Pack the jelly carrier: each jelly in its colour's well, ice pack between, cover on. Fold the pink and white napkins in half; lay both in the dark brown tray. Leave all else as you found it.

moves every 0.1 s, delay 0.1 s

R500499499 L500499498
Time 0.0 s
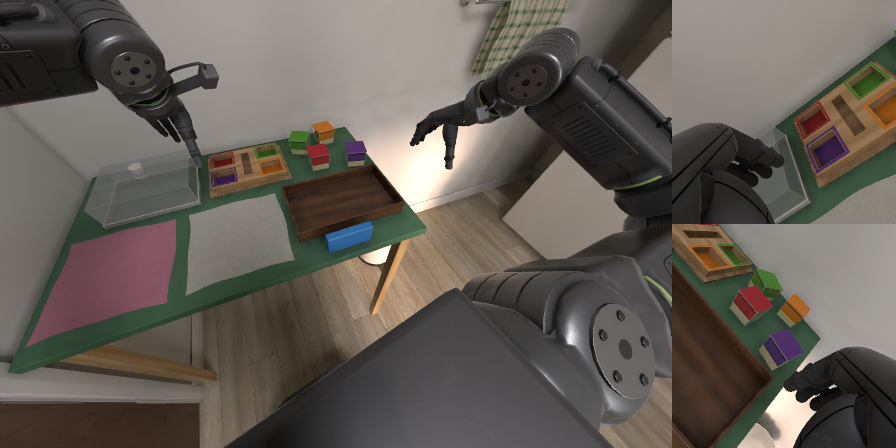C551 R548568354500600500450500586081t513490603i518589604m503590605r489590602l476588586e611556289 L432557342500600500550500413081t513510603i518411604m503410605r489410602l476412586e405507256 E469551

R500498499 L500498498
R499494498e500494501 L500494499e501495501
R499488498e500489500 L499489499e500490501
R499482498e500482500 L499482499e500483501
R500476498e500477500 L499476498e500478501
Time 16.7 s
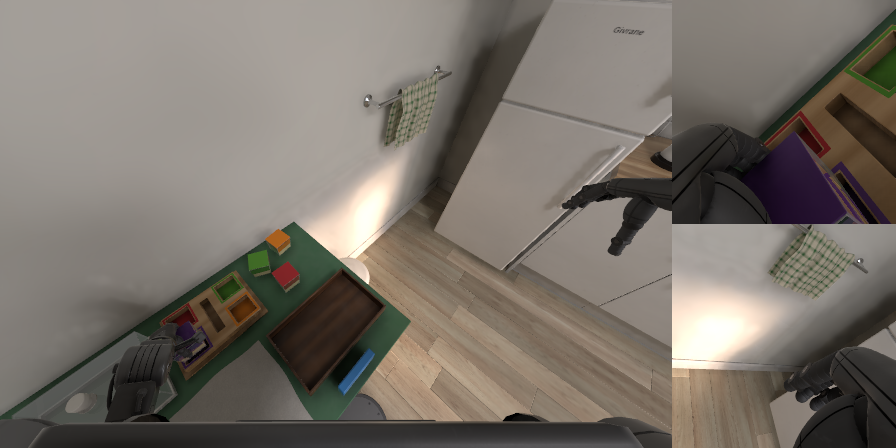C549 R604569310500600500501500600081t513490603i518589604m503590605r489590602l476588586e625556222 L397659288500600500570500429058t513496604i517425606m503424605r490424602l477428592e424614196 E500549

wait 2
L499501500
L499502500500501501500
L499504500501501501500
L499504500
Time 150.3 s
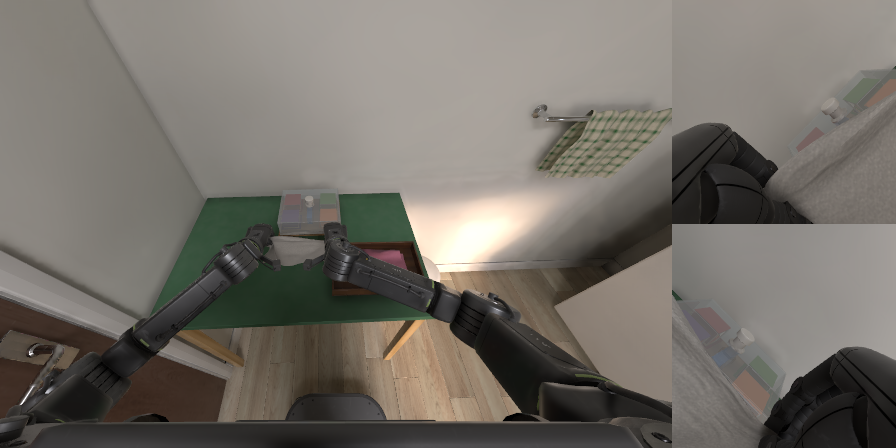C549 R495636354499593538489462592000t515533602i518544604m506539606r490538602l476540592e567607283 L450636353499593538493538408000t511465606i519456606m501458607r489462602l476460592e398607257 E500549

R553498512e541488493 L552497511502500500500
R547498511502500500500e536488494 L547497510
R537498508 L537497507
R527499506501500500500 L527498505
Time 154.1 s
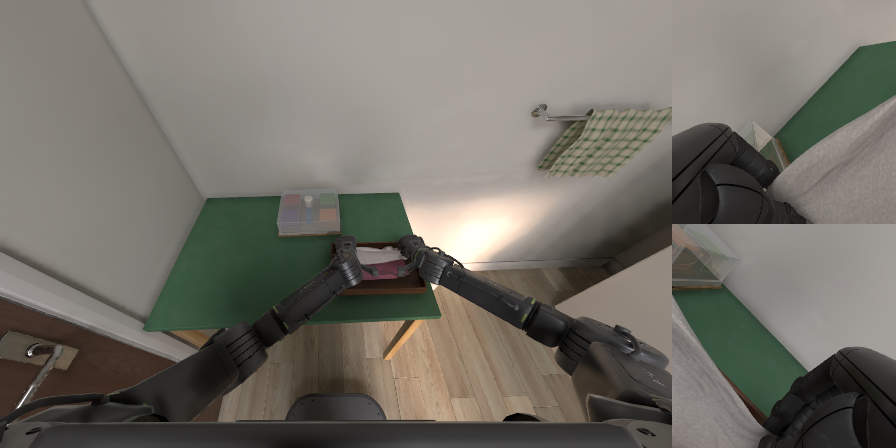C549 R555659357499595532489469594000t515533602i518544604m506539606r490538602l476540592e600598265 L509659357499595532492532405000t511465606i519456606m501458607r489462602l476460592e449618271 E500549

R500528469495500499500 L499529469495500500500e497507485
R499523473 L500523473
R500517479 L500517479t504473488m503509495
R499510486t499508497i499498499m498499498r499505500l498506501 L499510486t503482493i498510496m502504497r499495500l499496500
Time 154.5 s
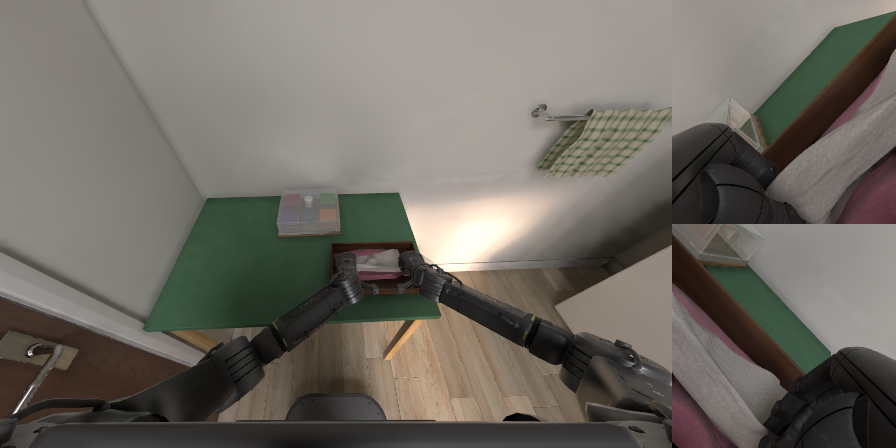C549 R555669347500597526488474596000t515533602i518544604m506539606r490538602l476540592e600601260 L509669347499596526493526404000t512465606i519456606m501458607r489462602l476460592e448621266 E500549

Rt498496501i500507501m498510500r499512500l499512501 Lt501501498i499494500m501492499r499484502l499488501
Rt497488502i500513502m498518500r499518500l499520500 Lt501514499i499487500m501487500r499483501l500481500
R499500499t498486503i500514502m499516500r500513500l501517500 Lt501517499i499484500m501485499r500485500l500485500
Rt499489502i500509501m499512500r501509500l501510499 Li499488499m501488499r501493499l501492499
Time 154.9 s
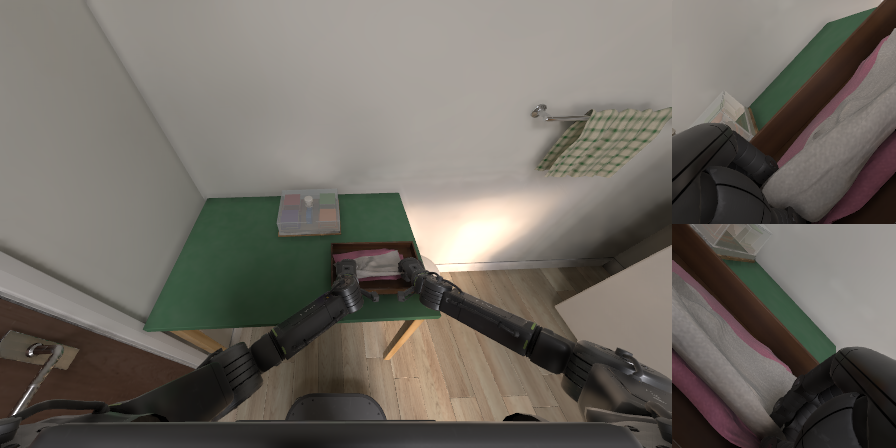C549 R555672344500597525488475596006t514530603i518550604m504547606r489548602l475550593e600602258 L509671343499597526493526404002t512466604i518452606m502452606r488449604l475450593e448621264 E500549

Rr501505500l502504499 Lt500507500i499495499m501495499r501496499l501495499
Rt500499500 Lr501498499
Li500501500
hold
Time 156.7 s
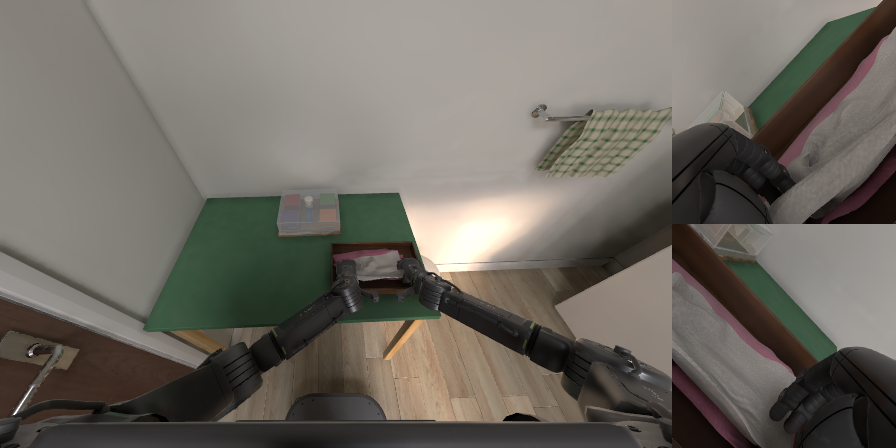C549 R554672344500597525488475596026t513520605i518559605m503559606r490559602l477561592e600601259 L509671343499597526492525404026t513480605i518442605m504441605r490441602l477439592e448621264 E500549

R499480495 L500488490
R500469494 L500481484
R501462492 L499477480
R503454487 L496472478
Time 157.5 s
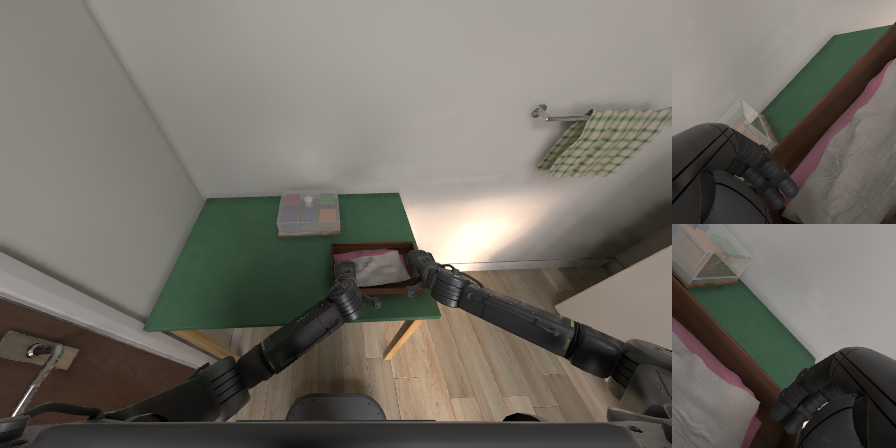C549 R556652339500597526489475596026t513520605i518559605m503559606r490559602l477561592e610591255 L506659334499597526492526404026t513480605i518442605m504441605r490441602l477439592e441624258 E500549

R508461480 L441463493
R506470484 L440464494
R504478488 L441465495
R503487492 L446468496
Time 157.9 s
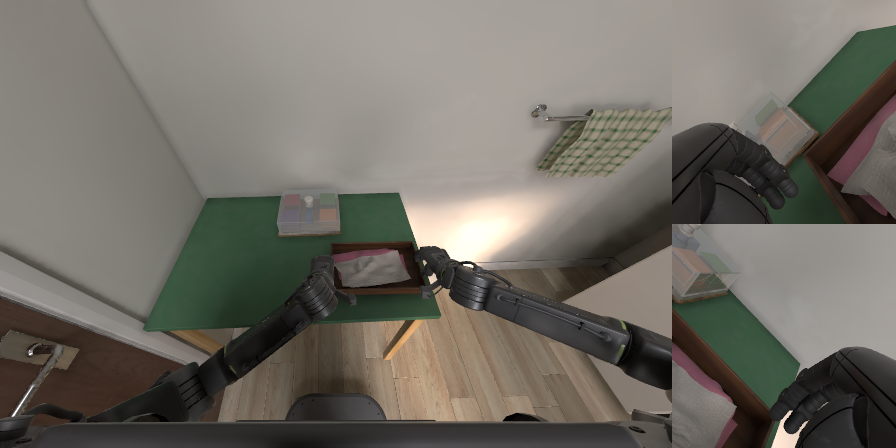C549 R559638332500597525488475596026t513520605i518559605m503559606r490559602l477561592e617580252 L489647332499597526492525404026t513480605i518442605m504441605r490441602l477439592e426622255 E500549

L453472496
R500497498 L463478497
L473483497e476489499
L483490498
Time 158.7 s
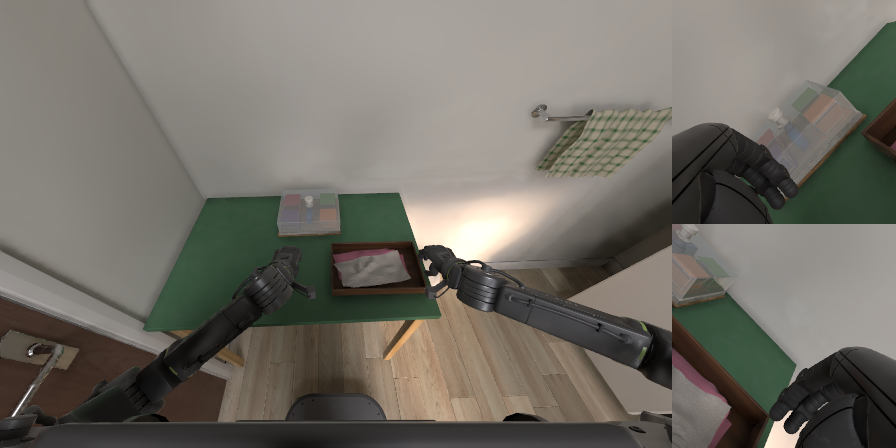C549 R560635330500597525488475596026t513520605i518559605m503559606r490559602l477561592e619577251 L470635331499597526492525404026t513480605i518442605m504441605r490441602l477439592e408616253 E500549

hold
Rt500495500i500504500m500504500r500505500l500504500 Lt500505500i500494500m500495500r500494500l500495500
Rt500490500i500510500m500510500r500511500l500508500 Lt500511500i500489500m500489500r500489500l500490500
Rt500488500i500511500m500511500r500512500l500509500 Lt500511500i500489500m500489500r500489500l500489500
hold
Rl500504500
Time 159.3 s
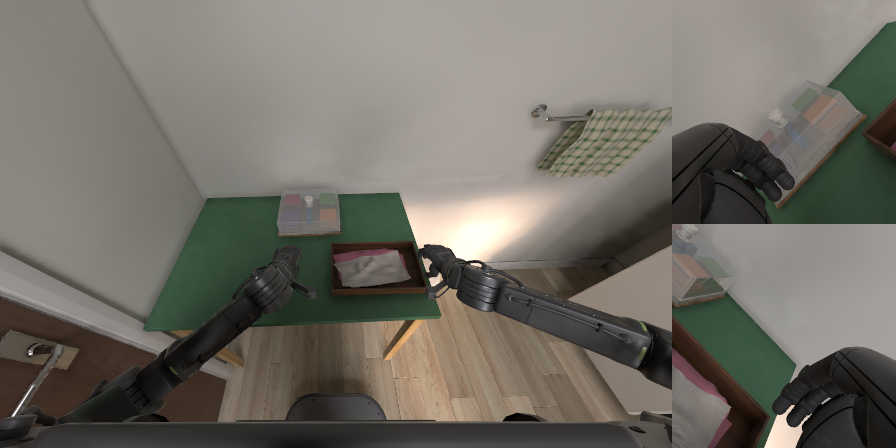C549 R560635330500597525488475596042t513512605i518567606m503567606r490568603l477568592e619577251 L470635331499597526492525404043t513489605i518433605m504432605r490432602l477430592e408616253 E500549

Rl500503500
hold
hold
hold
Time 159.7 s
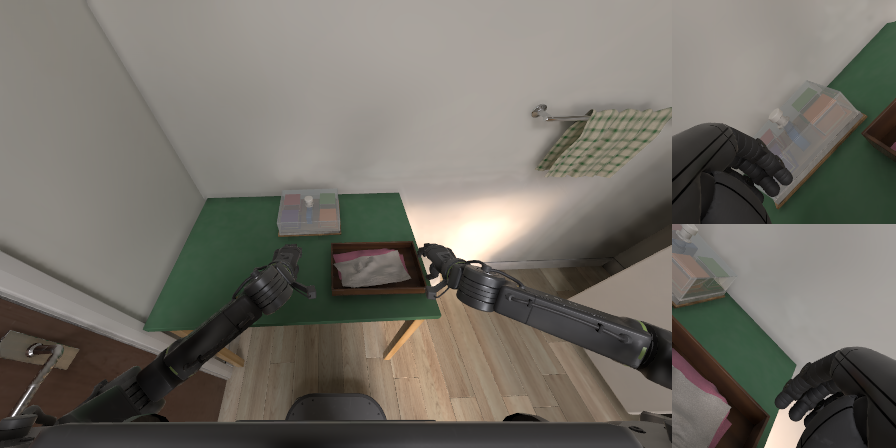C549 R560635330500597525488475596050t513508605i518570605m503570606r490571602l477573592e619577251 L470635331499597526492525404049t513492605i518430605m504430605r490429602l477427592e408616253 E500549

hold
hold
hold
hold
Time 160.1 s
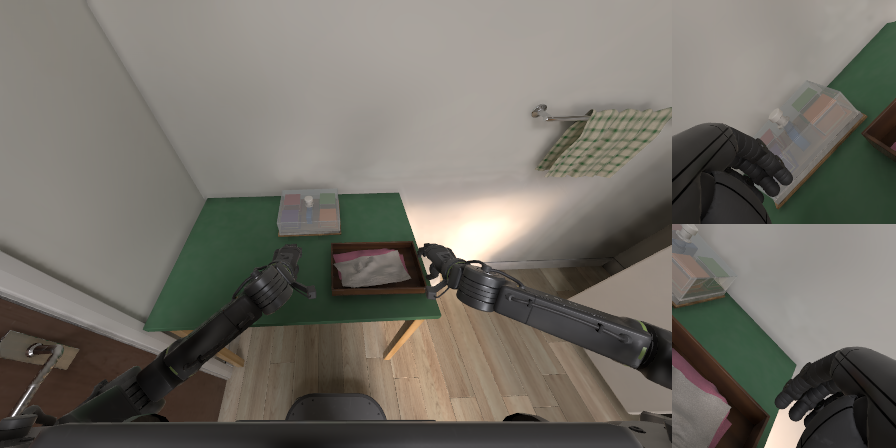C549 R560635330500597525488475596050t513508605i518570605m503570606r490571602l477573592e619577251 L470635331499597526492525404049t513492605i518430605m504430605r490429602l477427592e409616253 E500549

done
